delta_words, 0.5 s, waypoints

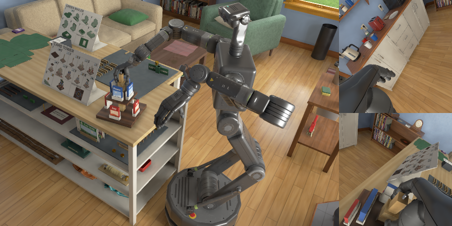R -212 958 1536, -8 98 -20, -92 0 39, 39, tips 15 18 125, 24 73 126, 6 73 126, -10 42 57, -22 41 52. L 54 768 972, 0 100 0, 89 0 45, 96, tips 15 12 123, 21 -106 124, 4 -106 125, -13 -107 122, -28 -104 102. Base. Camera 1183, 4 60 80, 100 -7 0

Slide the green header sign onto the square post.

R right 2 up 18 away 7 cw 1 open 2t500500500i500502499m500502500r500499507l500499506 L right 0 B500500500
